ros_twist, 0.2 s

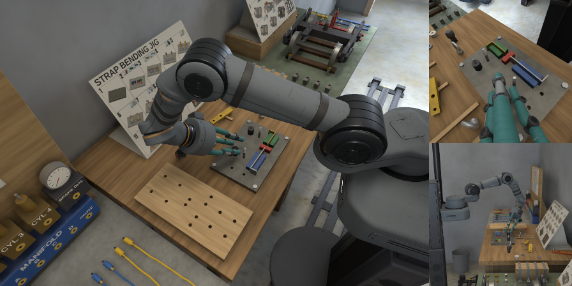R 449 -42 62, -51 -58 -64, -86 34 39, 34. Base. Camera 298 487 741, 25 -58 -77, -93 -37 -2

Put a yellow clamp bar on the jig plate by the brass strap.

twist: {linear: {x: 0.003, y: 0.000, z: 0.143}, angular: {x: 0.00, y: 0.00, z: 0.00}}
gripper: {position: 0.034}
cmd_vel: {linear: {x: 0.000, y: 0.000}, angular: {z: 0.00}}
